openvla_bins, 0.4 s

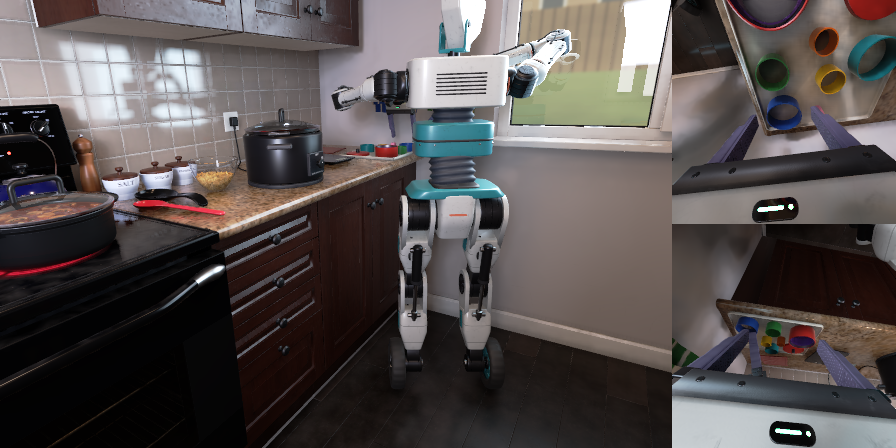R 448 -464 1852, -52 64 57, -53 27 -80, 128. L 333 -437 2056, 21 80 55, -84 -14 52, 98. Base. Camera 1226, -3 -95 -31

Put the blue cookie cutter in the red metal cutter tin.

128 128 128 128 128 128 255 146 136 155 128 128 128 196 128 128 128
